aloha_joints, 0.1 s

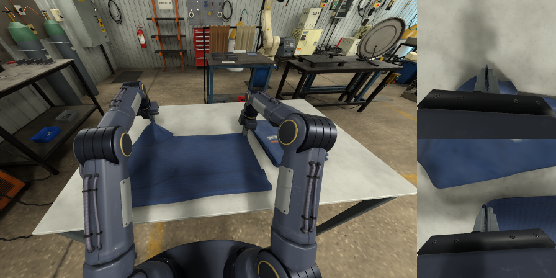R joints -8 41 -14 60 -11 73 88, 615 -264 842, 12 0 -99, -99 -3 -12, 4. L joints -16 50 -29 42 3 65 -2, 717 233 899, 43 1 -91, 3 -100 0, 4. Torso joints 318. Base. Camera 56 -9 1338, 73 -8 -68, -10 -99 0
[-0.278, 0.865, -0.508, 0.739, 0.047, 1.139, -0.037, 0.04, -0.140, 0.710, -0.243, 1.042, -0.194, 1.270, 1.531, 0.04, 0.318, 0.000, 0.000, 0.000]

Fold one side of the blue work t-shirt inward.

[-0.335, 0.795, -0.555, 0.810, 0.052, 1.143, -0.042, 0.05, -0.148, 0.664, -0.244, 1.107, -0.198, 1.217, 1.536, 0.00, 0.320, 0.000, 0.000, 0.000]
